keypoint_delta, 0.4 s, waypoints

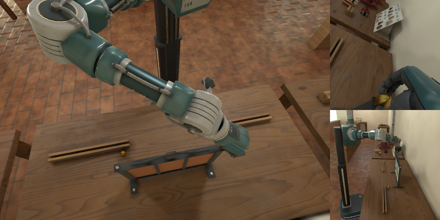R 166 497 163, 0 100 0, 99 0 -16, 21, tips 15 29 124, 23 64 125, 6 65 125, -10 41 57, -22 41 52. Base. Camera 775, -3 87 50, 100 3 0

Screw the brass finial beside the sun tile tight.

R501500500518499510480500490t501513496i499494498m500493498r500501499l501499501 B500500500
